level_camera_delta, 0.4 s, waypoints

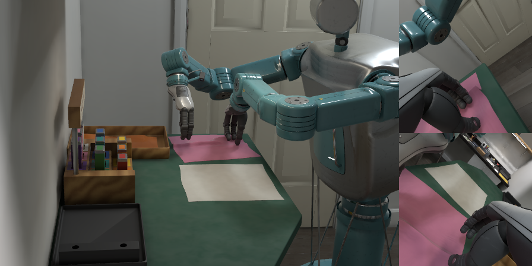R -22 566 1661, 0 100 -2, 20 -2 -98, 42, tips 15 18 124, 21 76 125, 4 76 125. L 131 597 1714, 0 100 0, 33 0 -95, 27, tips 15 -26 124, 21 -67 125, 4 -68 125. Base. Camera 1416, 1 32 95, 100 -4 0

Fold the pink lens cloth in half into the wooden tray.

R500500500t500500500i500500500m500500500 L500504500500500500501t500501500i500500500m500500500 B500500500
